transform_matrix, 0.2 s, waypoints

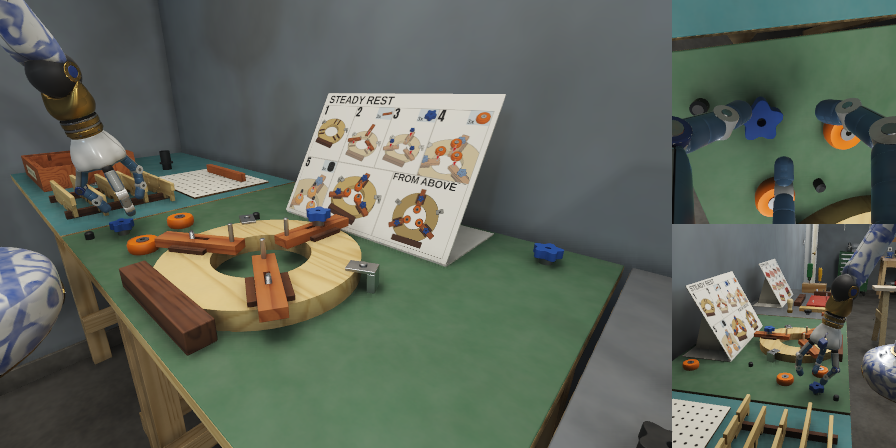R 379 218 64, 26 11 -96, 80 -59 15, 58, tips 0 -38 146, 32 18 147, -32 18 146. Base. Camera 188 -589 279, 66 67 -35, 71 -70 -1
matrix: 0.548 0.795 0.260 0.379 0.800 -0.588 0.115 0.218 0.244 0.145 -0.959 0.064; gripper: 0.058; thumb: 0.000 -0.038 0.146; index: 0.032 0.018 0.147; middle: -0.032 0.018 0.146
base: 0.000 0.000 0.000

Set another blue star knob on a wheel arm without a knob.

matrix: 0.550 0.797 0.250 0.382 0.797 -0.590 0.126 0.222 0.248 0.130 -0.960 0.033; gripper: 0.055; thumb: 0.000 -0.036 0.146; index: 0.029 0.017 0.146; middle: -0.030 0.017 0.146
